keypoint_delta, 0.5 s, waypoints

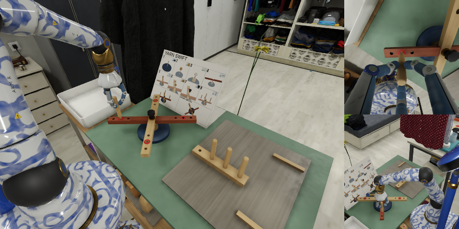R -260 425 618, 0 100 -3, 84 -2 -55, 13, tips 0 -14 146, 12 7 146, -13 8 146. Base. Camera 1419, -2 63 78, 100 4 0

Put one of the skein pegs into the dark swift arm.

R500516497510500497490501511t500509496i490495495m512493494 B500500500
